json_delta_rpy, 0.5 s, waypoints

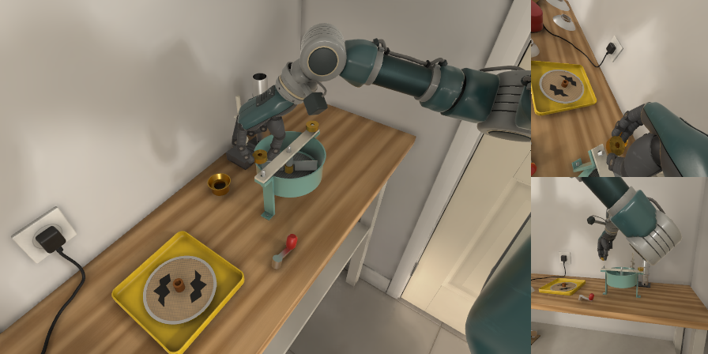R 507 -106 196, 1 0 -100, 69 72 1, 22, tips 16 29 124, 24 66 125, 6 66 125, -10 43 56, -22 41 51. Base. Camera 122 220 640, 53 -46 -71, -69 -73 -4

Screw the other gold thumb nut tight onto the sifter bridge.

{"arm": {"position": {"x": -1.7, "y": 0.5, "z": -10.5}, "rotation": {"roll": 0.3, "pitch": -0.1, "yaw": 0.1}, "grip": 0.07, "thumb": {"thumb_x": 1.1, "thumb_y": 14.2, "thumb_z": -4.3}, "index": {"index_x": -1.0, "index_y": -6.7, "index_z": -1.8}, "middle": {"middle_x": -0.3, "middle_y": -6.8, "middle_z": -2.0}, "ring": {"ring_x": 0.2, "ring_y": -0.5, "ring_z": 0.0}, "little": {"little_x": 0.9, "little_y": -1.4, "little_z": 1.3}}, "base": {"forward": 0.6, "left": -0.5, "turn_left": 0.0}}
